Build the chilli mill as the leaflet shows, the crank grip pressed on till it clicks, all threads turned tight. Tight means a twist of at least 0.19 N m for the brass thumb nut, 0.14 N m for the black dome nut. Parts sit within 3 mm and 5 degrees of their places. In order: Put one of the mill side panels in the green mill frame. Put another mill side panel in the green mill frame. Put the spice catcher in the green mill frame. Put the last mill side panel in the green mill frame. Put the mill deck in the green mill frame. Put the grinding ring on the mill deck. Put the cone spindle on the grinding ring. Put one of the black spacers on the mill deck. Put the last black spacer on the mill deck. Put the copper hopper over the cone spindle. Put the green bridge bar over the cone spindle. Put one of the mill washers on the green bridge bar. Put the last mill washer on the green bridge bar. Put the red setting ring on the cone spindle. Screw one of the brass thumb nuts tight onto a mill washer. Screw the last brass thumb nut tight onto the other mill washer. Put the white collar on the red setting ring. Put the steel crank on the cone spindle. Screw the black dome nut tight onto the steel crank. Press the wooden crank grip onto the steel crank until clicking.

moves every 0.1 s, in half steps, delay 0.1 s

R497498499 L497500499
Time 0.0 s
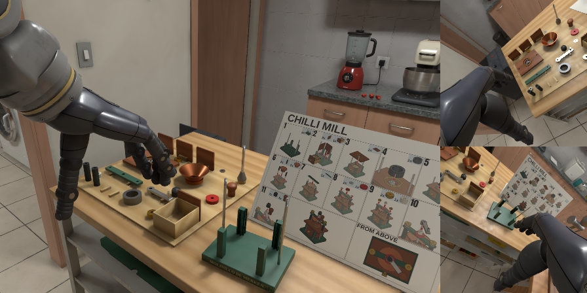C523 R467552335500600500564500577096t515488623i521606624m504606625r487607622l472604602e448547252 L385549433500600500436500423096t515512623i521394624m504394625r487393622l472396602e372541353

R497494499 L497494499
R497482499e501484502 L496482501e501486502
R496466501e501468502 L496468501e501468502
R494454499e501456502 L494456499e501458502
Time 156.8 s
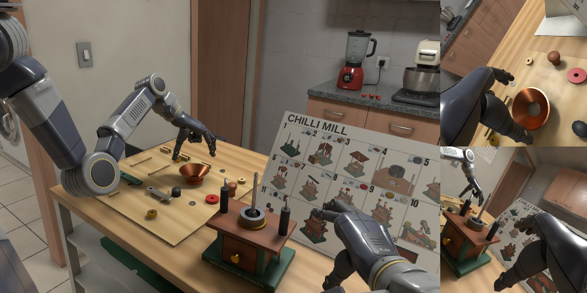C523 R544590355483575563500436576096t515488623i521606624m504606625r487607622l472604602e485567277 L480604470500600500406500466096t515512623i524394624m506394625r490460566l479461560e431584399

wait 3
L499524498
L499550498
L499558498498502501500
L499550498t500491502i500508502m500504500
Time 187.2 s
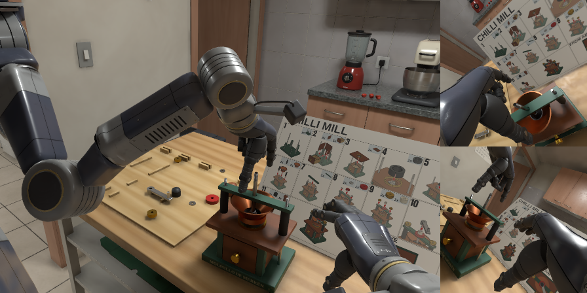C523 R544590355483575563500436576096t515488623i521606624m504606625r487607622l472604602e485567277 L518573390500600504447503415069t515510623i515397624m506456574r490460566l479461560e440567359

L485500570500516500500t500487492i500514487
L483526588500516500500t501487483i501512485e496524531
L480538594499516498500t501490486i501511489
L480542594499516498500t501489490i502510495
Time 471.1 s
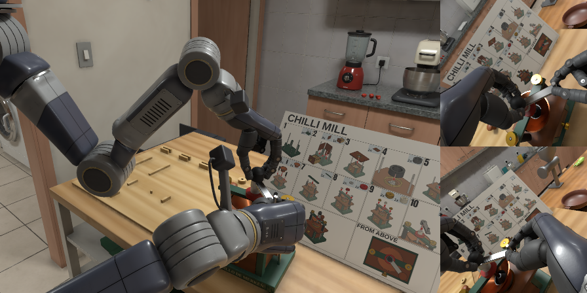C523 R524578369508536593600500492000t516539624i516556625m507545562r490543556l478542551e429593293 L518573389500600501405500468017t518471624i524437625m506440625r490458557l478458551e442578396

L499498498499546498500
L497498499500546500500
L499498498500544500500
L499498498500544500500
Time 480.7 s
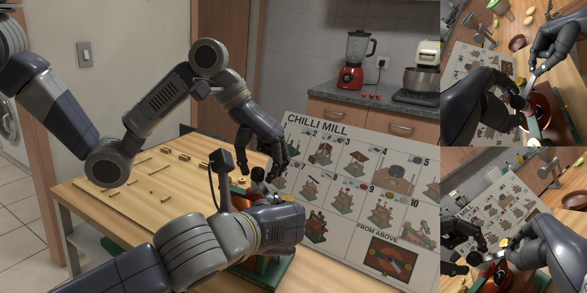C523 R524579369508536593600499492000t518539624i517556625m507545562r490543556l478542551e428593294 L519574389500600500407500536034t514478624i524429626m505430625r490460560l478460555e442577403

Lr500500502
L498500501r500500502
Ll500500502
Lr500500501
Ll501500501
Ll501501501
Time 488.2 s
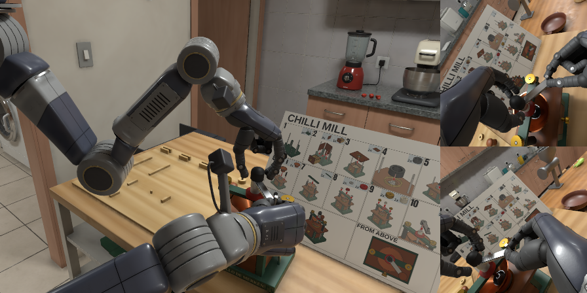C523 R524579369508536593600499492000t519539624i517556625m507545562r490543556l478542551e428593294 L518573388500600500402499479033t515477624i524429626m506429625r490460566l479461560e442578397

L501500502500440500500
L499500503500464500500
L499500503500488500500
hold
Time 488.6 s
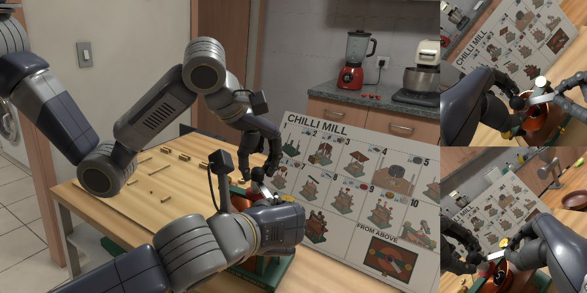C523 R524579369508536593600499492000t519539624i517556625m507545562r490543556l478542551e428593294 L518573388500600500417500444033t515477624i524429626m506429625r490460566l479461560e444576393

hold
hold
L501502502t500498500i500504500m500503500
L501502502500502500500t500496500i500506500m500505500
L501502502500504500500i500506500m500505500
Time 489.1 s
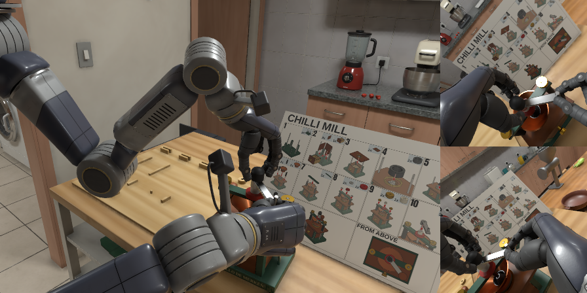C523 R524579369508536593600499492000t519539624i517556625m507545562r490543556l478542551e428593294 L518573388500600500419500442030t515476624i524431626m506430625r490460566l479461560e445576392

L499500503500506500500t500496501i500506500m500505500
L499500503500520500500t500497501i500506500m500505500
L501500502500534500500t500496500i500502500m500505500
L499500503500540500500t500499499i500501499m500505500
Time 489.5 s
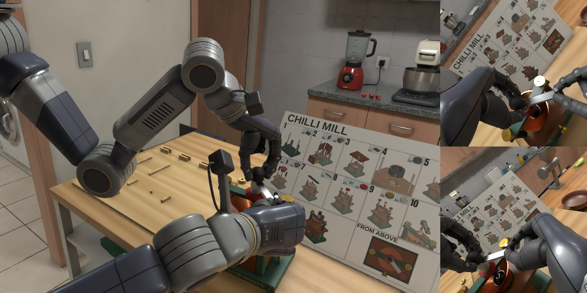C523 R524579369508536593600499492000t519539624i517556625m507545562r490543556l478542551e428593294 L519573388500600500412500452021t515473625i524436626m506437626r490460566l479461560e444577393

L498500501500542500500t500492498i499506498m500502499
L498500501500540500500t501483495i498511497m500506497r500500498l500500498
L500500500499540498500t501479494i498513497m500508496r500500497l501500497
L500500500499542498500t500479493i498513496m500509496
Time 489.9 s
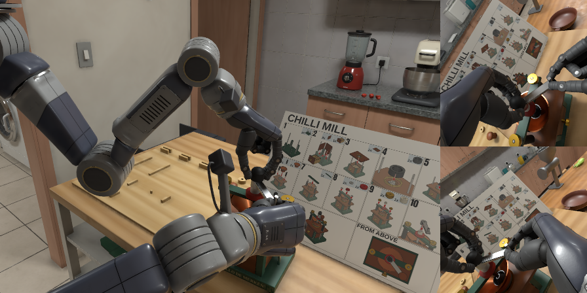C523 R524579369508536593600499492000t519539624i517556625m507545562r490543556l478542551e428593294 L518573388500600501402500481019t517471624i524437626m506438625r490460565l479461559e442578397

L498500501500542500500t499477492i498513495m500510495r500500497l501499497
R498522508 L500500500498540501500t498475491i498515495m500511495r500500497
L500500500498538501500t497474491l500500498
L500500500500524500500i498516495r500500497l500500498
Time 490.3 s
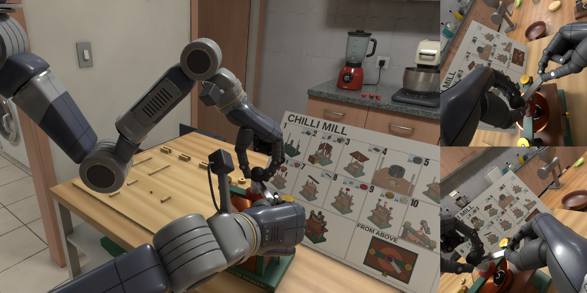C523 R524579369508536593600499492000t519539624i517556625m507545562r490543556l478542551e428593294 L518573389500600500401500511018t519471624i524437626m506439625r490460561l479460555e441578400

Lt495474490l500500498
hold
Li497517494m499509496r500499498l500499498
Lt497481494i498513496m499507497
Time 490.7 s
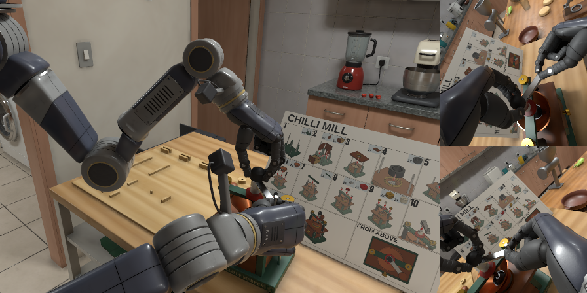C523 R524579369508536593600499492000t519539624i517556625m507545562r490543556l478542551e428593294 L518573389500600500402500518017t517470624i524437626m506439625r490460559l479460553e442578401

Lt499494498i499504499m500502499r499500500l501500500
Lt501501500i500499500m501499500r500501501l500501501
L499500498t501502500i500498500m501497500
Lt500503500i500497500m500496500
Lt500504500i500496500m500496500
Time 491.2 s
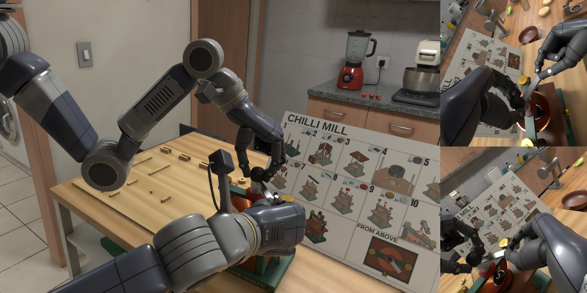C523 R524579369508536593600499492000t519539624i517556625m507545562r490543556l478542551e428593294 L519573389500600500402500518021t518472625i524435626m506438625r490460559l478460553e442578401

Lt499506500i500493499m500492500r500500502l500500502
Lt498503500i500495499r500500505
Li499498499m500496500r500499504l500499504
Lr500499503l500500503
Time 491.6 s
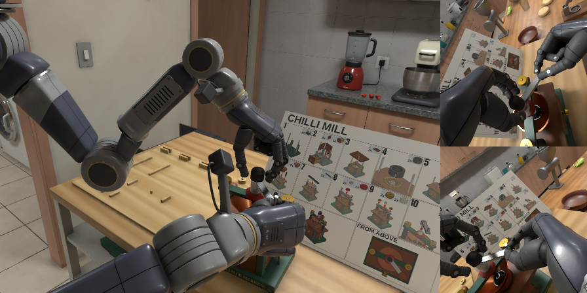C523 R524579369508536593600499492000t519539624i517556625m507545562r490543556l478542551e428593294 L518573388500600500402500518033t517477625i524429626m506430625r490460561l478460555e442578401

Lr500500502l500500503
Lr500500502
Lr500500502
Ll501501501
Ll501501501
R501500502500500500500
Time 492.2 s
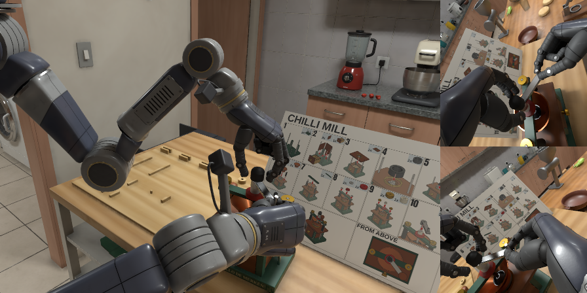C523 R524579369508536593600499492000t519539624i517556625m507545562r490543556l478542551e428593294 L518573388500600500402500518033t516477625i523429625m506429625r490460565l478461559e442578401

hold
hold
hold
hold
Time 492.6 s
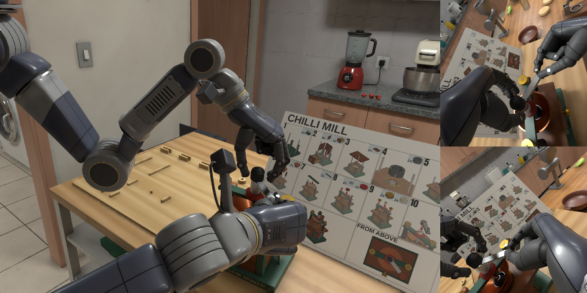C523 R525578369508535593600499492000t518539624i517556625m507545562r490543556l478542551e428593294 L519574389499600500402499518033t516477625i523429625m506429625r490460566l479461559e442578401

R497498499500500500500
hold
hold
hold
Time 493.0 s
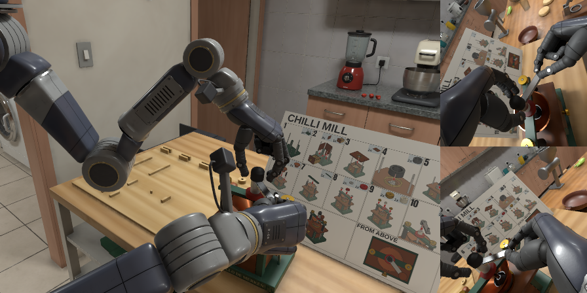C523 R525578369508535593600499492000t517539624i516556625m507545562r490543556l478542551e428593294 L519573389500600500402500518033t516477625i523429625m506429625r490460566l479461559e442578401

hold
Rt501516494i503484494 L497472499
Rt500507498i501493498 L498448501t499504500i500496500m500496500
Rt500499500i499500500 L497450507500498500500
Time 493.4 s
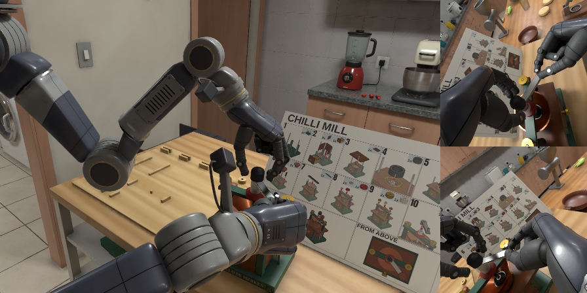C523 R525578369508535593600499492000t517539624i517556625m507545562r490543556l478542551e428593294 L519571389500600500402500518033t516477625i523429625m506429625r490460566l479461559e443577401

Rt500497500i499502499 L495468515500494500500
R496500505497500502500t500496500i500503500 L492494533500488500500t500502500
R494498509495500503500t500496500i500504500 L488518550500482500500
R493488507t499492500i499508500m500499504r500498503l500500502 L487538567500480500500
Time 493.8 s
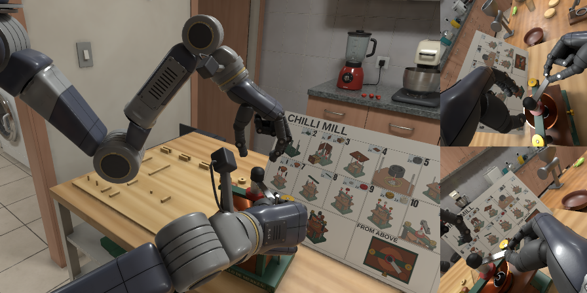C523 R525578369508535593600499492000t517537624i516557624m507545563r490543556l478542551e429593293 L518564391500600500401500515041t515481625i523425625m506425625r490460566l479461559e447574402

R495480503t498493500i498508500r500497504l500499503 L484550578500478500500
R496478493t498495501i498507501m500499508r500498506l501497504 L481556584500476500500
R496482482i500501501m500500505r500499503l501498505 L482556586500474500500
R498482466499498498500m500500504r500500502l500500503 L484554585500474500500
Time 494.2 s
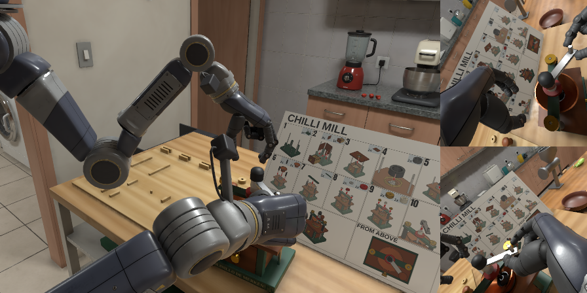C523 R524575369507537592600500492011t516529624i515567625m507544567r490540560l478540554e432593291 L515575409499600500400499496042t515482625i523425625m506425625r490460566l479461559e438580405

R498484459498494497500m499500502r500500502l500500503 L484554585502474499500
R506496471492486491500i500499500m499500502 L484556585502476499500
R512508488488478484500m500500502r500500502 L484556585500476500500
R516512495486474481500m500500502r500500502l501500501 L484556585500474500500
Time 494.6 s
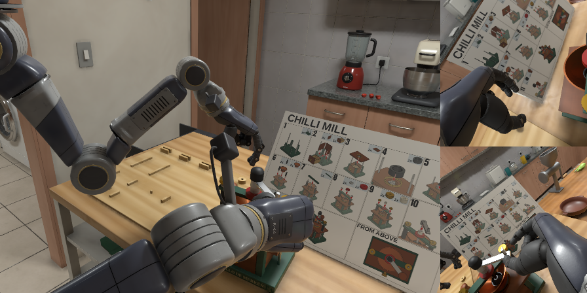C523 R524572362504540592600496497011t515528625i516566626m506544572r490540563l478539558e433593290 L512587428500600500403500477042t515482625i523425625m506425625r490460566l479461559e430585407

R517512497486474481500m500500502r500500502 L483554583502474499500
R514512496484474482500r500500502e558482446 L484550580502476499500
R514512496484474482500 L486548572500478500500
R514512496486474481500 L488538557500482500500
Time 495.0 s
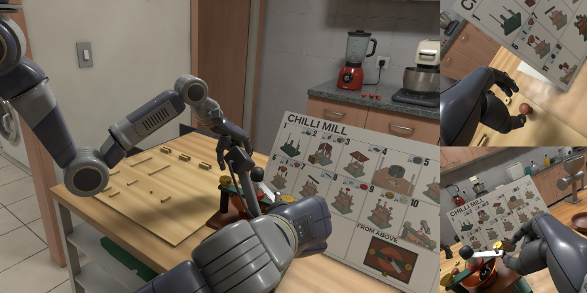C523 R528576361492551586597483519011t515528625i515566626m506543574r490540565l479539559e444590280 L509599447500600500409500459042t515482625i523425625m506425625r490460566l479461559e425587408

R512512497486474481500 L490526541502488499500
R514512496486474481500 L493512523
R514512496486474481500
R512512497484474482500
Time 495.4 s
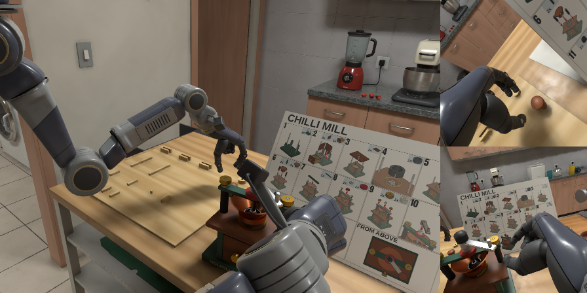C523 R531579361485560578589474537011t515528625i515566626m506544574r490540566l479539559e456585272 L507606456500600500413500450042t515482625i523425625m506425625r490460566l479461559e423587409

R512512497486474481500
R512512497494474478500
R512512497500474477500
R512514497502474477500 L497500499
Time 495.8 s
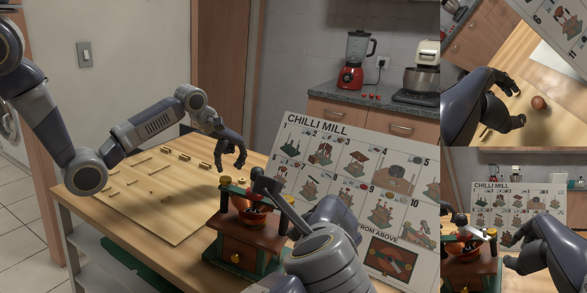C523 R535582359480571567572465559011t515528625i515566626m506544574r490540566l479539559e465580269 L507606456500600500413500451042t515482625i523425625m506425625r490460566l479461559e423587409

R511514495504474476500
R511514495506474475500
R511514495505474474500
R511514495503474475500
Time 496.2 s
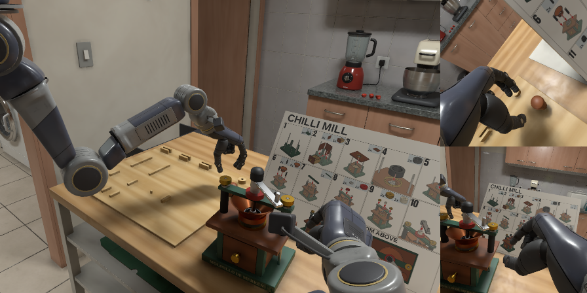C523 R538586359479573565552452571011t515528625i515566626m506544574r490540566l479539559e470578271 L507606456500600500413500451042t515482625i523425625m506425625r490460566l479461559e423587409

R512514497504474476500
R514514496504474476500
R511512495504474476500
R510512496502476477500e539470514
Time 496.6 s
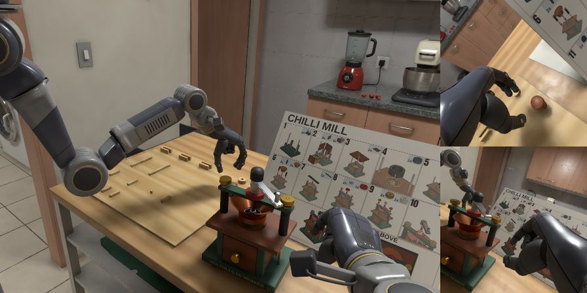C523 R541589358480575563527442577011t515528625i515566626m506544574r490540566l479539559e477574274 L507606456500600500413500451042t515482625i523425625m506425625r490460566l479461559e423587409

R510510496504478479500e537470515
R507508496502482485500
R503506498501488490500
R500502500500494493500
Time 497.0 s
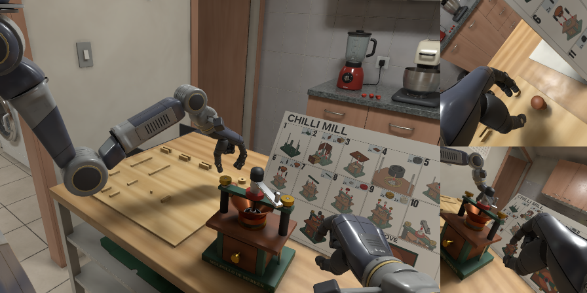C523 R544592357481576562505437578011t515528625i515566626m506544574r490540566l479539559e484569278 L507606456500600500413500451042t515482625i523425625m506425625r490460566l479461559e423587409

hold
R497498499
hold
hold
hold
